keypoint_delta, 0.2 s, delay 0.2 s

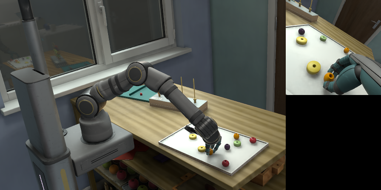R 184 720 1127, -21 95 23, 74 0 68, 17, tips 13 24 104, 20 55 105, 5 53 105. Base. Camera 746, -5 37 93, 99 12 0

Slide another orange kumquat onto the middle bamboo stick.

R500461529512500511489500490t501509497i499496499m500494498 B500500500
